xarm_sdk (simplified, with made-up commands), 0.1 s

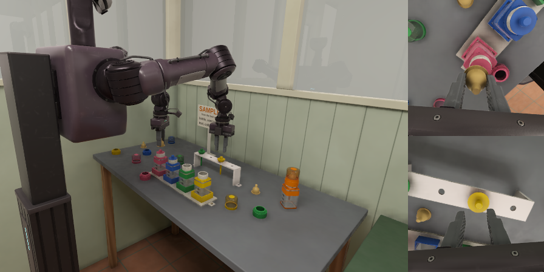R 589 -152 147, 0 0 -100, 25 -97 0, 31. L 405 70 165, 0 1 -100, -87 -50 0, 29. Base. Camera -276 -826 518, 71 65 -27, 68 -73 4
right.set_servo_cartesian([589.5, -152.0, 147.3, -179.8, 0.2, 14.6])
right.set_gripper_position(237)
left.set_servo_cartesian([405.1, 70.4, 165.0, -179.9, 0.5, -59.9])
left.set_gripper_position(220)
base.move(0.0, 0.0, 0.0)

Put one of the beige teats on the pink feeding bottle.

right.set_servo_cartesian([594.9, -157.7, 140.8, -180.0, 0.0, 14.6])
left.set_servo_cartesian([400.2, 63.9, 159.1, -179.9, 0.3, -59.2])
left.set_gripper_position(191)
